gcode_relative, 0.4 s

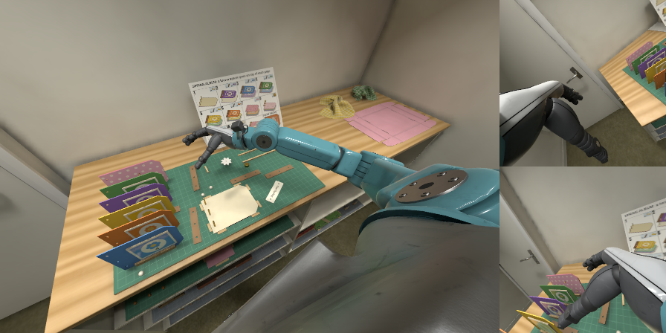R 531 -146 219, 14 89 -42, 99 -15 2, 96, tips 15 -12 123, 21 105 124, 4 106 125. L 360 417 413, 0 0 -100, -100 0 0, 96, tips 15 12 123, 21 -106 124, 4 -106 125. Base. Head -37 47. Camera 122 -48 572, 54 -41 -73, -60 -80 0

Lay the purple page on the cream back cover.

T1 G91 G1 X6.3 Y23.8 Z-30.3 A0.0 B0.0 C0.0 S66.3
T1 M100 (thumb) 0.2 18.3 1.1
T1 M100 (index) -0.1 -18.2 1.2
T1 M100 (middle) 0.1 -18.1 0.0
